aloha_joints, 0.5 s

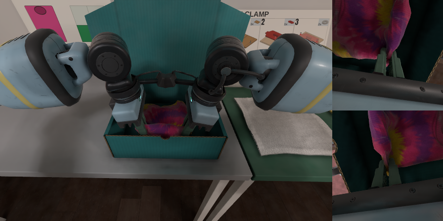R joints 128 30 -82 104 -85 83 -15, 510 -54 49, 5 25 -97, 100 -1 5, 7. L joints 130 29 -84 102 95 -86 -17, 516 63 50, 4 -18 -98, -100 2 -5, 8. Torso joints 254. Base. Head 0 42. Camera 243 0 361, 74 0 -67, 0 -100 0
[2.271, 0.498, -1.467, 1.786, 1.664, -1.508, -0.295, 0.07, 2.236, 0.520, -1.434, 1.823, -1.487, 1.456, -0.259, 0.06, 0.254, 0.000, 0.000, 0.000, -0.002, 0.732]

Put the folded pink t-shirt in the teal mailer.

[2.254, 0.492, -1.469, 1.763, 1.680, -1.512, -0.309, 0.04, 2.234, 0.518, -1.454, 1.805, -1.457, 1.448, -0.272, 0.05, 0.256, 0.000, 0.000, 0.000, -0.003, 0.733]
